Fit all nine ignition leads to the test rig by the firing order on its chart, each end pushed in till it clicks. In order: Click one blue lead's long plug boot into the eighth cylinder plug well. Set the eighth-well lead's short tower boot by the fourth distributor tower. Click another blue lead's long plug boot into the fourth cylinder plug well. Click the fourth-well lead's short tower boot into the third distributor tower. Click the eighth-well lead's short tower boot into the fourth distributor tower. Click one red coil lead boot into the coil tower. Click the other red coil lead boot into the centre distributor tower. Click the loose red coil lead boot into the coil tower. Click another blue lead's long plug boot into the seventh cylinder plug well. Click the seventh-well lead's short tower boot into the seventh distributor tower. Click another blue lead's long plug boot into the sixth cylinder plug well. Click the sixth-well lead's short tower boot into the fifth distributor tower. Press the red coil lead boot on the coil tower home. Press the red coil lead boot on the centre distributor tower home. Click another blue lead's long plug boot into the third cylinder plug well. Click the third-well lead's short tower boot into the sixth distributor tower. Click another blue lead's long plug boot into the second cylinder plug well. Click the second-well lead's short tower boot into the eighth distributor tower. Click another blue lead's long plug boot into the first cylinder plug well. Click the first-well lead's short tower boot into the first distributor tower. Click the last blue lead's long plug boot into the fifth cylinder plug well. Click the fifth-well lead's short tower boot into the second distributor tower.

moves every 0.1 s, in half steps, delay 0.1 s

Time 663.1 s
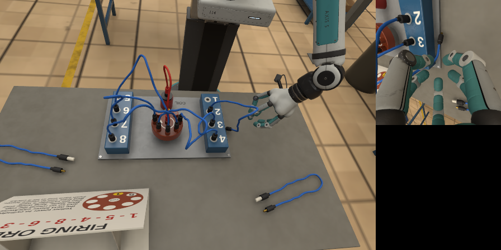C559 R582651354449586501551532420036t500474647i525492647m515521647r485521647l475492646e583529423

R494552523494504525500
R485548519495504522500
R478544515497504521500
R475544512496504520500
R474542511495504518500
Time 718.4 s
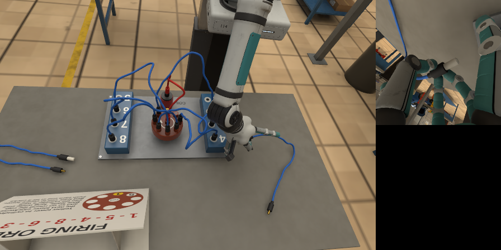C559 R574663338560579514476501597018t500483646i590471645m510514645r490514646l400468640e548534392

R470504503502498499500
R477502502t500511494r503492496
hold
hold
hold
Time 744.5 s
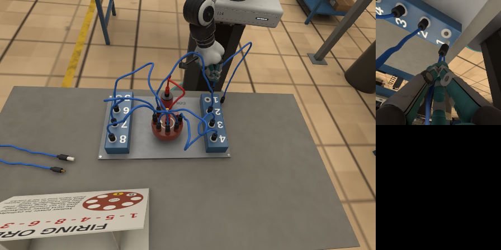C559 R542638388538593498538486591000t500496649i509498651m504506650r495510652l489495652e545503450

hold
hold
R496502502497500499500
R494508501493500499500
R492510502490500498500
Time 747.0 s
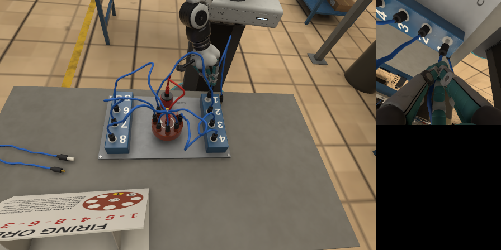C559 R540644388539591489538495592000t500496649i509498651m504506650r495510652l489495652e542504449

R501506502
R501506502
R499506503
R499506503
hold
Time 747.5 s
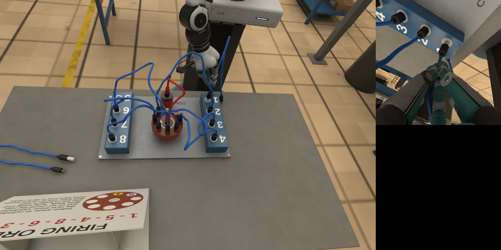C559 R540645388539591489538495592000t500496649i509498651m504506650r495510652l489495652e542505448

hold
R496502502
R494502501
R494504501
R496504502
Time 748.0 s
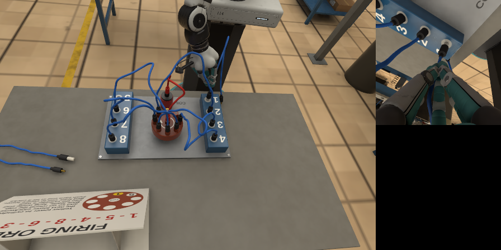C559 R539646388539591489538495592000t500496649i509498651m504506650r495510652l489495652e541505447

R496506502
R498506501
hold
hold
hold
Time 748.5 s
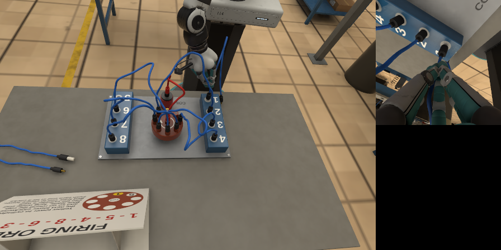C559 R539647388539591489538495592000t500496649i509498651m504506650r495510652l489495652e541506446

Rt500516491i476507485m487481487r515476485l526510484
Rt500502497i488503491m494491493r507487491l514506490
Rt500492498i503498497m503504497r498499495l500502494
Rt500489498i508497497m506509497r494504495l491499497
Rt500485500i504499496m507510499r494505494l495501494
Rt500492499m504506499r495503495l496501495
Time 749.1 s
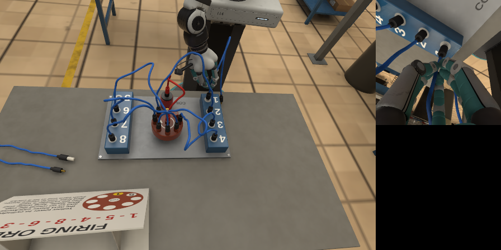C559 R539647388539591489538495592014t500485647i515495648m509511647r491513647l484494648e541506446

Rt500498499r496502496l499501497
Rr497501498l500500501
R501502502r499500500
R503512501502500499500t500501500
R504518500r501499502
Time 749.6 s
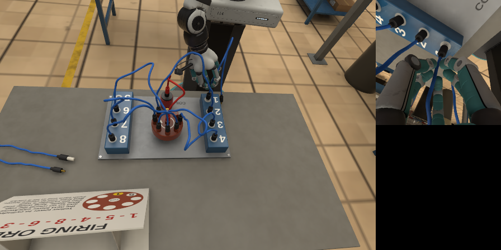C559 R539648388539591490538494592020t500483646i516495647m510513647r488516644l483495647e540506445

R504518500502500499500r502498502
R505518502502500499500
R507518501502500499500
R507518501502500499500
R505518502502500499500
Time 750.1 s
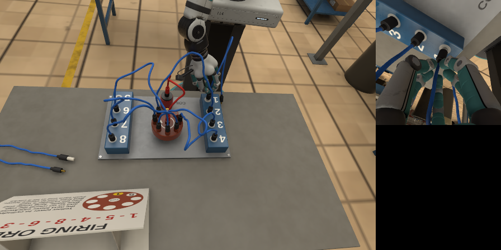C559 R541653388540591491538492592018t500483646i516495647m510513647r489514646l483495647e539509442

R505520502502502499500
R506518499502502499500
R504514500
hold
hold
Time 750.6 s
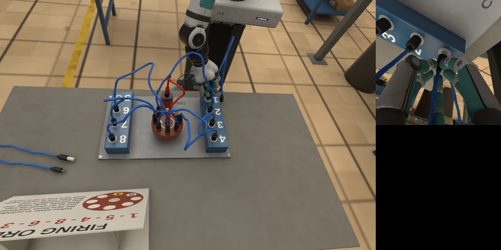C559 R542658387540591493538490592018t500483646i516495647m510513647r489514646l483495647e538512438

hold
hold
hold
hold
R501496502503498510500
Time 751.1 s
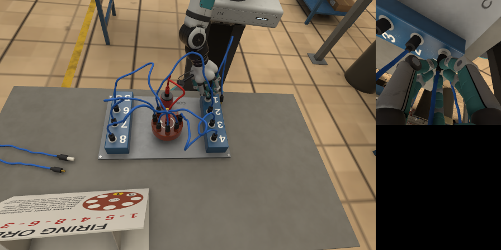C559 R542658387540591493538490592018t500483646i516495647m510513647r490514646l483495647e538512438

R503494501503496521500
R504494500502496523500
R504496503502496521500
R501496502
R501496502500498504500
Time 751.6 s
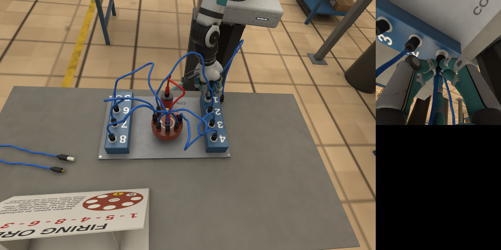C559 R542657387525597496537495593018t500483646i516495647m510513647r490514646l483495647e544509439

R498498501
hold
hold
hold
Rt500503500i496501500m498497500r502498500l504501500
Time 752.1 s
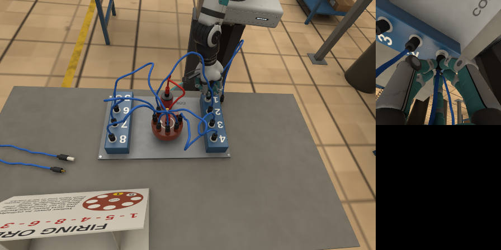C559 R542657387524597496536495593018t500483646i516495647m510513647r490514646l483495647e545509439

Rt500505500i495502500m497496500r503497500l505501500
Rt500505500i494502500m497496500r503497500l505501500
Rt500505500i494502499m496496499r503496500l506502499
Rt500505500i494502500m496495500r503496500l506502500
Rt500505500i492502502r503496500l506502500
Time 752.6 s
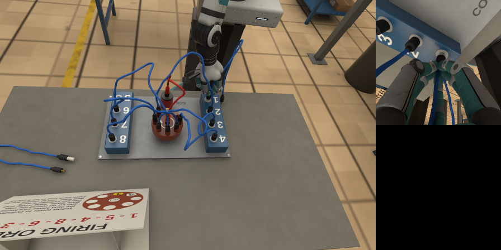C559 R542657387524597496536495593008t500489647i510497648m507510648r492511647l489497648e545509439

Rt500506499i491502500m497495500r504495499l507502501
Rt500507499i493501499m499499498r505493501l502501498
Rt500509499i496500497r506492500
Rt500510498r505493498
R501506502t500511494i484504493m491487495r510486492l516505495
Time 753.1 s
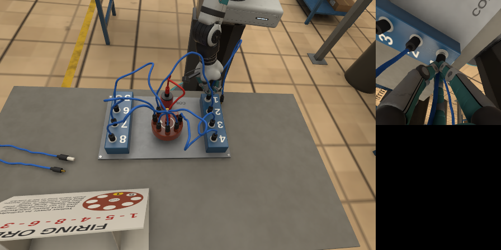C559 R542656387524597496536495593005t500492650i509498650m507509648r494510652l489497648e545509440

R501510502t500510493m490486497
R502512504t500510493r510484492l516504496
R501516502i484504492m490487494
R503520501l517506492
R503522501
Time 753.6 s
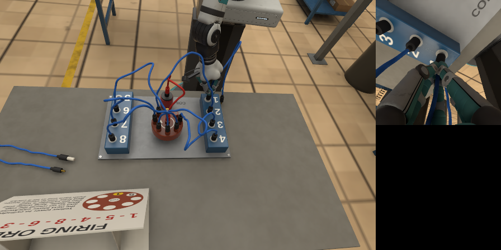C559 R542657387524597495536495593003t500492649i508498651m506507651r494510652l491497652e544509439

hold
R504512503
hold
hold
hold
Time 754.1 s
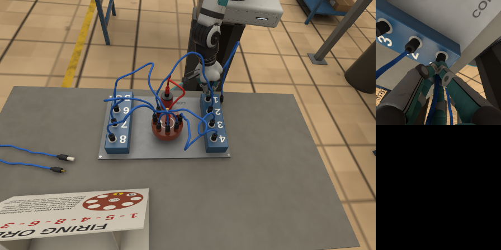C559 R542658387524597495536496593003t500492649i508497651m506507651r494510652l491497652e544509439

hold
hold
hold
hold
hold
R504516503
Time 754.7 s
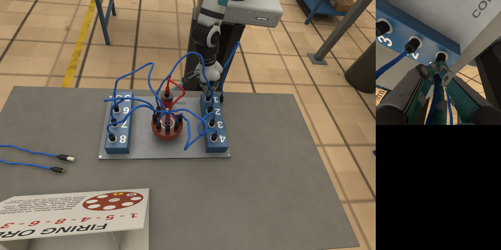C559 R542658387524597495536496593003t500492649i508497651m506507651r494509652l491497652e544509439

R504520503
R502522504
R502524504
R504524503
hold
hold
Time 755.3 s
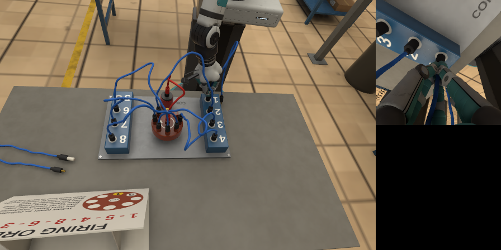C559 R541658387524597495536496593003t500492649i508497651m505507651r494509652l491497652e544510438

hold
R504520503
R504514503
R505510502
R505508502
R504504503
R504502503
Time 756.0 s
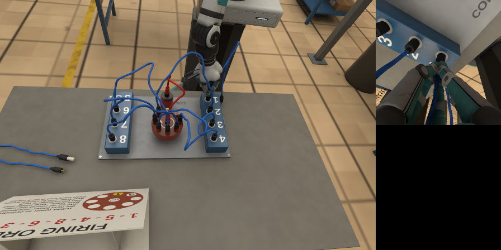C559 R541657387524597495536495593003t500492649i509497651m506507651r494510652l491497652e544509439

R504500503t500512493i482506491m489486491r511483490l518506491
R504498503t500513493i481506490m488485490r512482490l519507490
R503498501t500514492i479507489m487483489r512481489l521507489
Rt500515492i478507488m486482488r513479488l522507488
Rt500515491i476507487m485481487r514478487l523508487
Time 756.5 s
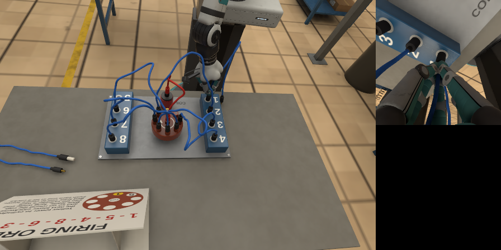C559 R542657387524597496536495593003t500492649i509497651m507508652r495510652l491497651e545509440

Rt500516490i475508486m484480486r514477486l524508486
Rt500517490i474509485m483478485r515477485l526509485
Rt500518489i473509484m483477484r516476484l527509484
R501500502t500519489i472509483m482477483r517475483l528510483
R501496502t500520488i470510482m481476482r518473482l529510482
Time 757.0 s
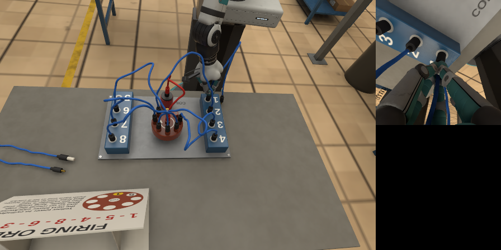C559 R542657387524597496536495593003t500492649i508497651m506507651r495509652l491497651e545509440

R501492502t500521488i469510481m480474481r518472481l531510481
Rt500522486i468510479m480473479r519471479l532511479
R501494502i467511478m479472478r520471478l533512478
Rt500523485i466511477m478471477r520469477l534512477
Rt500524484i464512476m477470476r521468476l535512476
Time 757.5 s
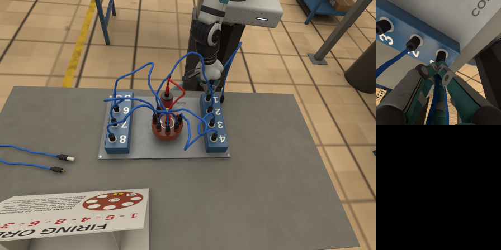C559 R542656387524597496536495593002t500492649i508497651m506507651r495509652l491497651e545508440

hold
Rt500514489i476508484m485480484r514478484l524508484
Rt500496496i499501494m500501496r500497494l502501494
Rt500483498i517495497m505509494r489513497l484496497
Rt500481500i520494495m512518497r488515494l481495495
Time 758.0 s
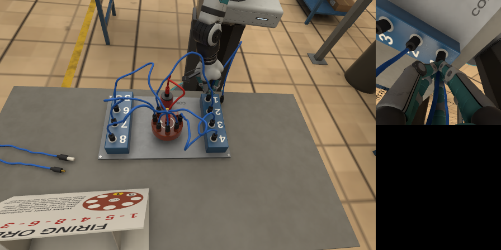C559 R542656387524597496536495593008t500487646i511496649m507509649r493510649l489496649e545508440

Rt500484501i519494497m512518496r487517496l480494497
Rt500494500i509497499m508511499r494508499l490497499
Rm502503500r498502501l497499501
Rl501500501
Ri499501501
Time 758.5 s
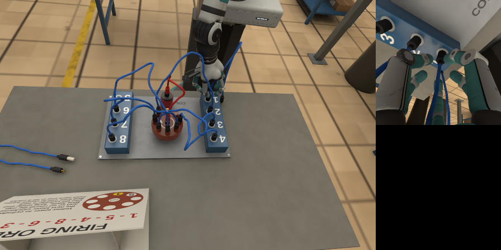C559 R542655387524597496536495593042t500472647i527491646m517524646r483523647l473491647e545508441

Rm499499500
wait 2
R488496503
R478492506
R474490506
R476490510
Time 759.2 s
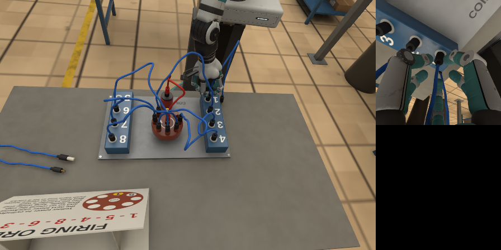C559 R539655388524597496536495593041t500472647i527492647m517523646r483523647l473491647e543508442

R472488516501500497500
R469484524500500496500
R468482527498500496500
R472482525498500496500
R484490517
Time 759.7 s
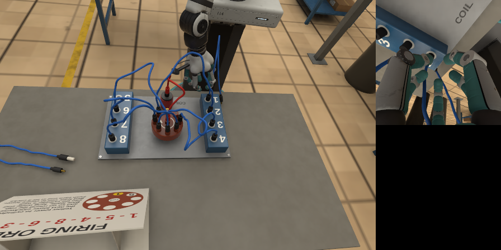C559 R531651393527596495536495593041t500472647i527492647m517523646r483523647l473491647e540506447

hold
hold
hold
hold
hold
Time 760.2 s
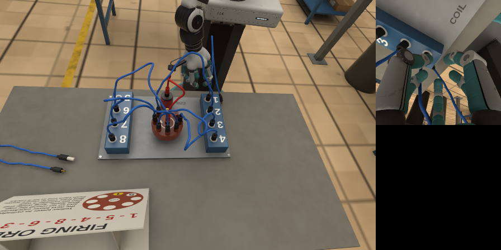C559 R530650394527596495536494593041t500472647i527492647m517523646r483523647l473491647e540506447

hold
hold
B495496500
B486489500
B476481500
B468474500
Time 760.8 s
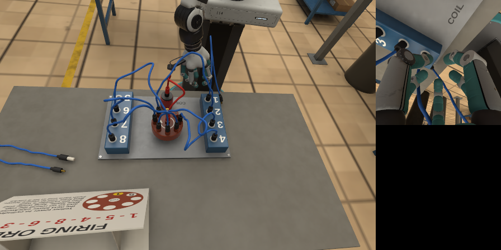C559 R527650397527596495536494593041t500472647i527492647m517523646r483523647l473491647e536505453

B461469500
B457466501
B456465501
R500498500 B457465500
B460468500
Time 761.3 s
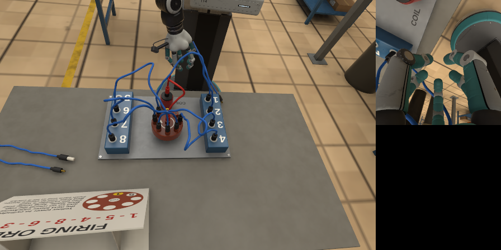C559 R509650421527596495536495593041t500472647i527492647m517523646r483523647l473491647e517505476

B465472500
B472478500
B481485500
B491493500
hold
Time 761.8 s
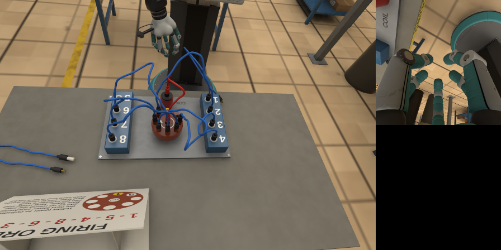C559 R497650437528596495536495593041t500472647i527492647m517523646r483523647l473491647e507505490

hold
hold
hold
hold
hold
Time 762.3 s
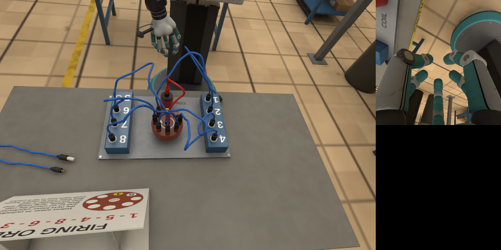C559 R497650436527596495536494593041t500472647i527492647m517523646r483523647l473491647e507505489

hold
R503478501495484504500
R505458502490466507500
R510438502486450512500
R511428499484440517500
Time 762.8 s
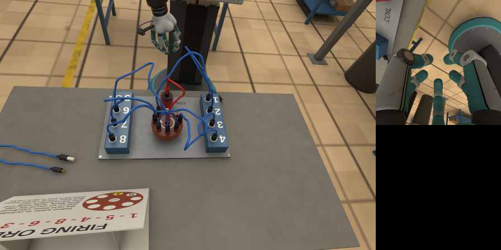C559 R498644436524597495519500598041t500472647i527492647m517523646r483523647l473491647e512501496

R515424499485436519500
R523428498486434518500
R530436494488434517500
R537446493491432518500
R542454491493432517500
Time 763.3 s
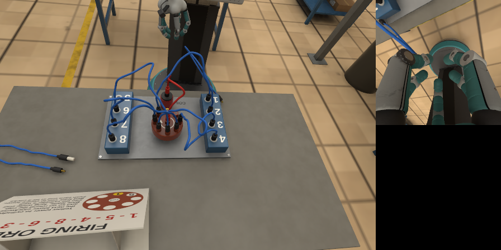C559 R504625434511599492457512590041t500472647i527492647m517523646r483523647l473491647e523495512

R550462489495432516500
R556468488497434517500
R560472486497434517500
R562478485495432516500
R565482486495432516500
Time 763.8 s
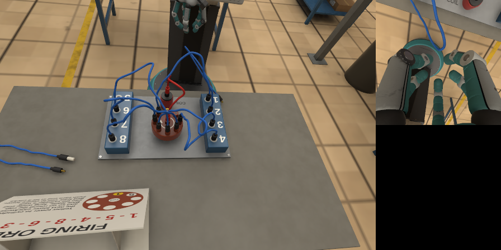C559 R519616431499600491410503544041t500472647i527492647m517523646r483523647l473491647e528493519

R571488485496434515500
R577494480497434517500
R581502478497432517500
R585508478496432515500
R586512476496432515500
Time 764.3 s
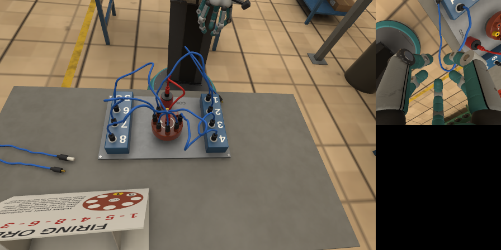C559 R540615425490598484403487480041t500472647i527492647m517523646r483523647l473491647e532494516

R582516477496436515500
R569514482495446512500
R549508487495458509500
R524504495497478504500
R507500501500494500500
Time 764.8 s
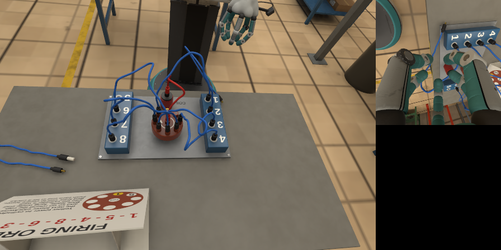C559 R559618419488596475427474437041t500472647i527492647m517523646r483523647l473491647e537495510

hold
hold
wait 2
R496498500
R494498501
hold
